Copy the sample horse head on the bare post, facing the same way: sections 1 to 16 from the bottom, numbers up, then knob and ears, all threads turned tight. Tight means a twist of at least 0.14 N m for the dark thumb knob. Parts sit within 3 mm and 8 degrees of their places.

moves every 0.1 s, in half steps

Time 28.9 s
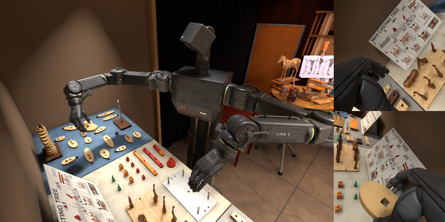C531 R396629435531595500502500400052t513507604i520574605m506570605r491536548l481535543e424593517 L526621346500600500592500538081t513510603i518411604m503410605r489410602l476412586e621586364

B501501447
B502501438
R503498501 B502500429
B502500423
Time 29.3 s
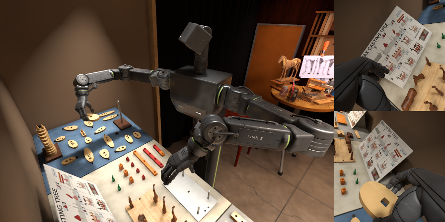C531 R391629461530595495485500401052t513507604i520574605m506570605r491536548l481535543e433593537 L504621352500600500598500522081t513510603i518411604m503410605r489410602l476412586e601586353

B502500420
B502501419
B502501420
B502501423
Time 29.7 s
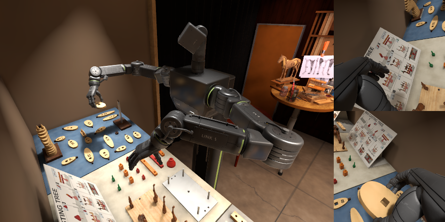C531 R391629498529595488462500407052t513507604i520574605m506570605r491536548l481535543e450593561 L476621365500600500600500499081t513510603i518411604m503410605r489410602l476412586e571586343

B502500428
B501500435
B501500444
B501500454
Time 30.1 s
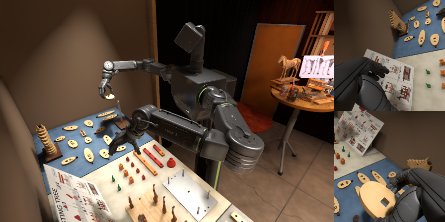C531 R399629526526595483446500416052t513507604i520574605m506570605r491536548l481535543e468593578 L457621380500600500598500480081t513510603i518411604m503410605r489410602l476412586e546586341

B501500466
B500500479
hold
hold
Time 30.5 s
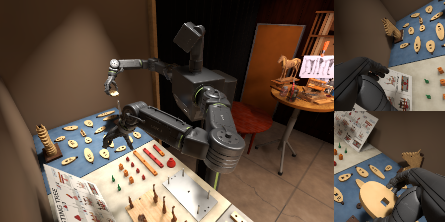C531 R403629537524595481440500420052t513507604i520574605m506570605r491536548l481535543e476593583 L450621387500600500596500473081t513510603i518411604m503410605r489410602l476412586e537586341

hold
hold
hold
R502502499
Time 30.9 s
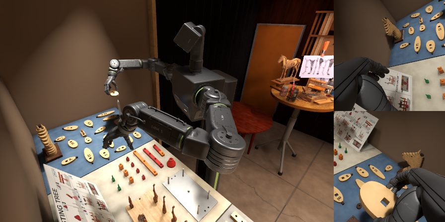C531 R402629536524595481440500420052t513507604i520574605m506570605r491536548l481535543e475593583 L450621386500600500596500473081t513510603i518411604m503410605r489410602l476412586e537586341

R501518497
R501536493500498500500
R501548491
R499550492500498500500
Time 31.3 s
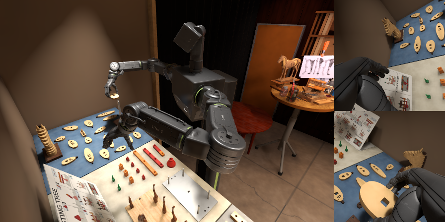C531 R402635535525595481441500420052t513507604i520574605m506570605r491536548l481535543e475594583 L451621386500600500596500473081t513510603i518411604m503410605r489410602l476412586e537586341

R500536496
R501518497
hold
hold
hold
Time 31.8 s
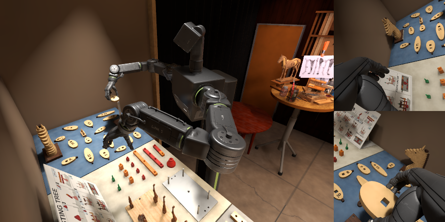C531 R402638535525595482441500419052t513507604i520574605m506570605r491536548l481535543e474595582 L451621386500600500596500473081t513510603i518411604m503410605r489410602l476412586e537586341

R523504518497498503500t500516499i499493500m500492498r500499501l501499501
R538510534494498507500t501525496i499489500m499487497
R539518535494498507500t502528495i499487500m499485497l501500500
R527526523t502529494i499486499m499484496r500501499l500500499
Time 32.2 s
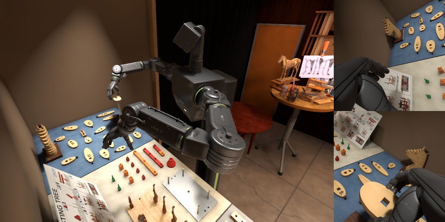C531 R406640539522595480442496419051t513508604i520574605m505570605r492535549l482535544e479593585 L450621386500600500596500473081t513510603i518411604m503410605r489410602l476412586e537586341

R512530508
R503534501i499486499l500500499
R501534497r500500499
R502532499i499491500m501482496
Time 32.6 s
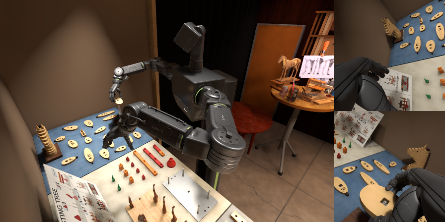C531 R407645540522595479442496419048t514510604i520570605m504570605r492536547l482535543e480593585 L450621386500600500596500473081t513510603i518411604m503410605r489410602l476412586e537586341

R504522500
hold
R502510499
Rt499527494
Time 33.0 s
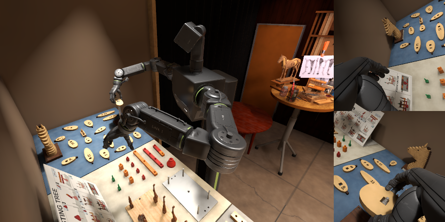C531 R407647540522595479442495419047t515510604i520570606m505571605r492536547l482535543e480594585 L451621386500600500596500473081t513510603i518411604m503410605r489410602l476412586e537586341

hold
hold
R502496499492498497500t498523496i499492500m500485497
R501490502482498493500t497521497i499494500m500486497
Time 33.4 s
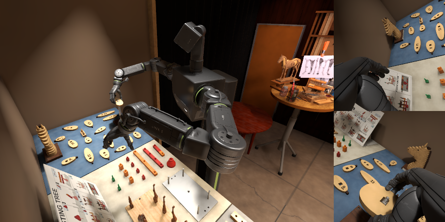C531 R407647540522595478442495419048t514510604i520570606m505571606r492536547l482535543e480594585 L451621386500600500596500473081t513510603i518411604m503410605r489410602l476412586e537586341

R500486504473498488500t497519497
R498486505469498485500t498518498i500496500
R500488504476498489500
Rt499517498i500498500
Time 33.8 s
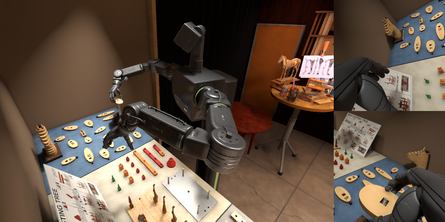C531 R407646540529589465442487420048t512509605i520569606m505571606r492536547l482535543e477596584 L451621386500600500596500473081t513510603i518411604m503410605r489410602l476412586e537586341

R500494500495500498500m500487497
R502496499
Rt499516497
hold
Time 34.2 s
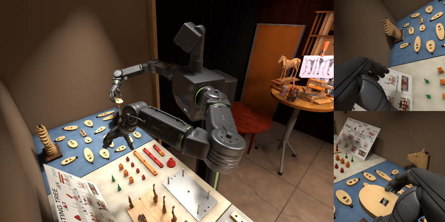C531 R407646540530588462442486420048t512509605i520569606m505571606r492536547l482535543e477596584 L451621386500600500596500473081t513510603i518411604m503410605r489410602l476412586e537586341

hold
R501496497500504496500
R501498497499506492500
R501508497
